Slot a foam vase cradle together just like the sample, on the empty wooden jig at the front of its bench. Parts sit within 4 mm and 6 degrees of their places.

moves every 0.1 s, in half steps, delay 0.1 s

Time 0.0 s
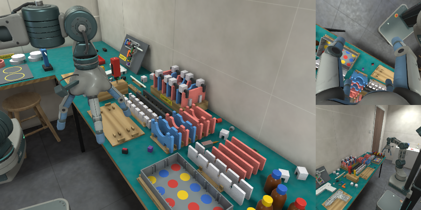C532 R455596388500600500465500594160t500407658i593500658m500593658r407500658e385540382

hold
R500496500
R500486500e500486500
R500478500e500476500
R500478500e500478500
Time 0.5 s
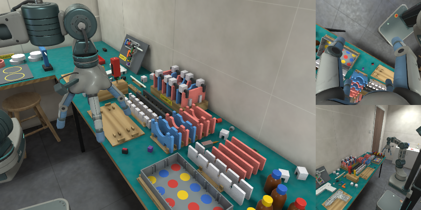C532 R455595388500600500465500594160t500407658i593500658m500593658r407500658e385539382

Re500490500
hold
hold
B500500502
B500500510
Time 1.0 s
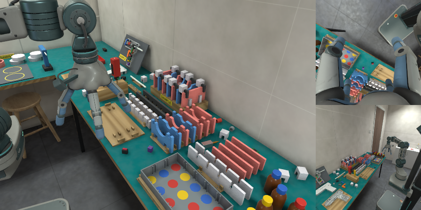C532 R455593388500600500465500594160t500407658i593500658m500593658r407500658e385536382

B500500523
R500500503 B500500538
B500500550
B500500559
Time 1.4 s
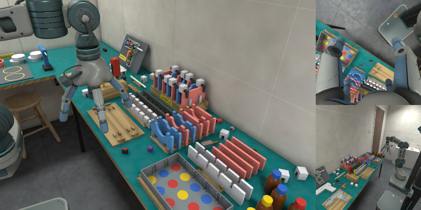C532 R456593396500600500459500591160t500407658i593500658m500593658r407500658e386536386

B500500566
B500500570
R500500503 B500500573
B500500573
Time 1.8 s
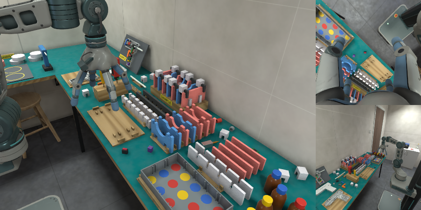C532 R454593425500600500440500580160t500407658i593500658m500593658r407500658e388536401

B500500571
B500500565
B500500557
R500500497 B500500547
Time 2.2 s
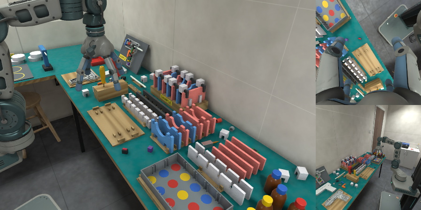C532 R447593449500600500426500567160t500407658i593500658m500593658r407500658e387536411

B500500535
B500500522
R502500499 B500500509
hold
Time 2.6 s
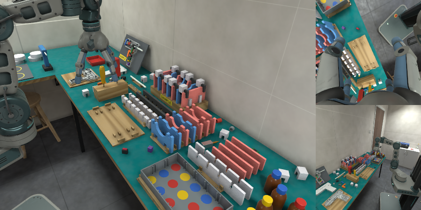C532 R441593462500600500419500558160t500407658i593500658m500593658r407500658e386536417

R500502497
hold
R500500500
hold
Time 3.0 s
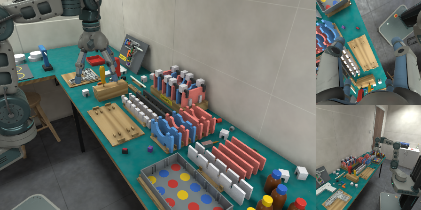C532 R441593462500600500418500558160t500407658i593500658m500593658r407500658e386536417

hold
hold
B503500498
B511500490
B524500479
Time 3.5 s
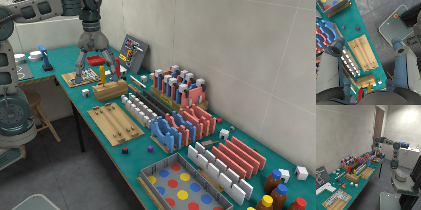C532 R441593462500600500419500558160t500407658i593500658m500593658r407500658e386536417

B536499467
R504502502 B546498458
B554498452
R502502499 B559497450
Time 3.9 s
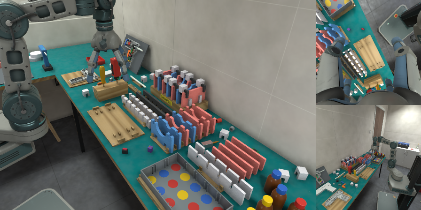C532 R455592463500600500424500565160t500407658i593500658m500593658r407500658e397536424

B561497448
B559497450
B554498455
B547498460
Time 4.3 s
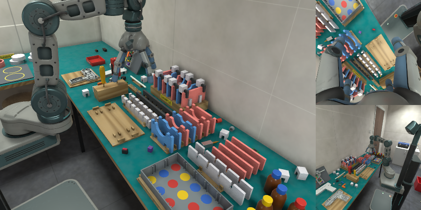C532 R481593462500600500436500577160t500407658i593500658m500593658r407500658e416536433

B537499468
B525499479
B512500491
R496498501
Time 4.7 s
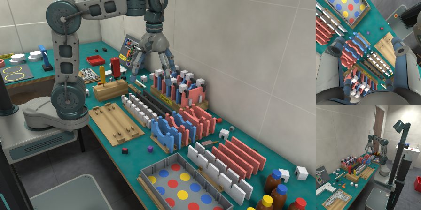C532 R497593460500600500444500583160t500407658i593500658m500593658r407500658e429536437

hold
R500498500
hold
hold
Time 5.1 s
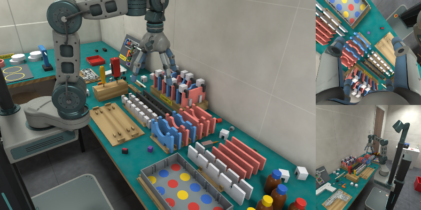C532 R497593460500600500444500583160t500407658i593500658m500593658r407500658e430536437

R498508507500504500500t500502500i498500500m500498500r502500500e502502483
R493518516500508500500t500512500i488500500m500488500r512500500e500504474
R488522517500508500500
R488522517500508500500t500511500i489500500m500489500r511500500
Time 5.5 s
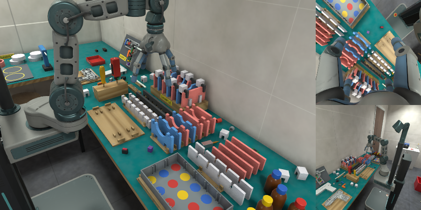C532 R496595461500600500446500584160t500410658i590500658m500590658r410500658e430537435

R491522520500508500500t500511499i490500499m500490499r510500499
R483538532500514500500t500511500i489500500m500489500r511500500
R474558550500522500500t500511500i489500500m500489500r511500500
R469572562500528500500t500512500i489500500m500489500r511500500
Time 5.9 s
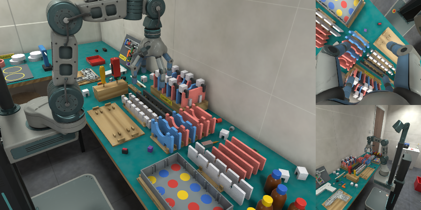C532 R494601466500600500453500588130t500426657i576500658m500576658r424500658e429537435

R467576564502530499500t500512500i489500500m500489500r511500500
R466576562502530499500t500511500i489500500m500489500r511500500
R466574562500530500500t500512500i489500500m500489500r511500500
R469574562500530500500t500512500i489500500m500489500r511500500
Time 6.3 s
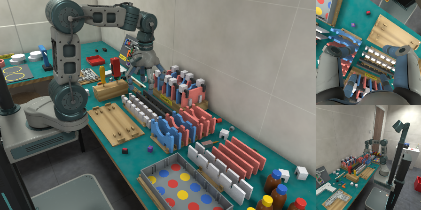C532 R487617479500600500473500596104t500440658i563500658m500563658r437500658e429537439

R469574562500528500500t500512500i488500500m500488500r512500500
R466574562501528502500t500512500i488500500m500488500r512500500
R467574564503530500500t500512500i488500500m500488500r512500500
R469576562502530499500t500513500i487500500m500487500r513500500
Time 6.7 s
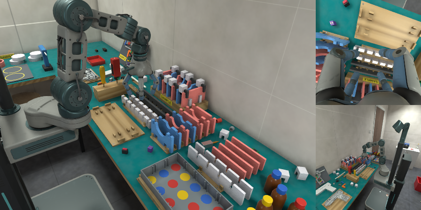C532 R480633493500600499495501600076t500455658i550500658m500550658r450500658e433538447

R469576560500528500500t500511500i487500500m500487500r513500500
R473570549500524500500t500506500i487500500m500487500r513500500
R483560532502518499500t500503499i496500499m500496499r504500499
R491540515502510499500t500511496i485500494m500485494r515500494
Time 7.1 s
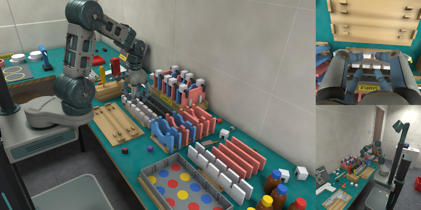C532 R473649505500600499515501599048t500468658i535500658m500535658r465500658e438540460

R498520504t500503499i495500498m500495498r505500498
Rt500508497i486500495m500486495r514500495
Rt500510496i482500493m500482493r518500493
Rt500495502i505500503m500505503r495500503
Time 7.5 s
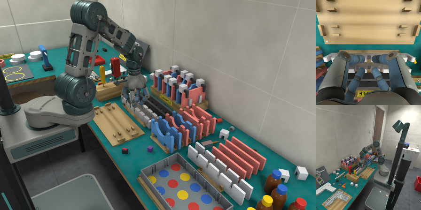C532 R472655507500600500520500598032t500475656i525500655m500525655r475500655e440542464

R500500500i510500505m500510505r490500505
Rt500490504
hold
hold
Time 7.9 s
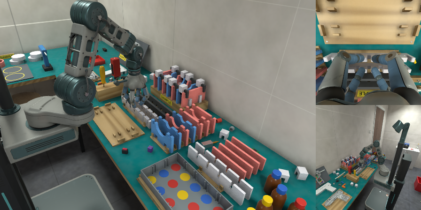C532 R472655507500600500520500598038t500471657i527500657m500528657r473500657e440542464

hold
R497516500
R496532501e510514510
R496536501
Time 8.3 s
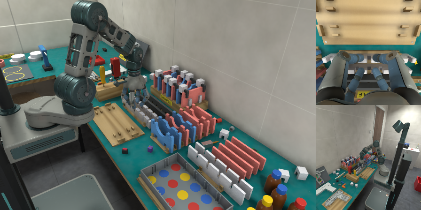C532 R472657507500600500520500598040t500470657i529500658m500529658r471500658e440542465

R499530498
R500520500
R500510500
R500502500
